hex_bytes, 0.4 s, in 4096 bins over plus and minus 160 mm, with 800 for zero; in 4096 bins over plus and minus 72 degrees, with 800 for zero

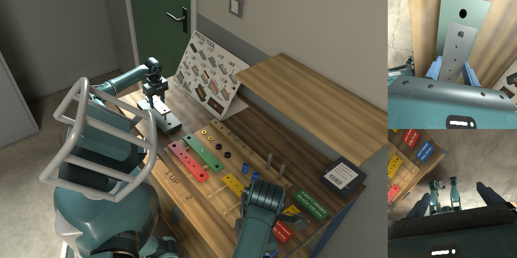R 137 718 323, 0 100 0, 14 0 -99, 110. L -174 969 1136, 0 100 -1, 81 0 59, 48. Base. Camera 1055, 0 71 70, 100 0 0

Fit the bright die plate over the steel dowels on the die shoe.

8008008008008008000007F980C854800800800AD4800800800
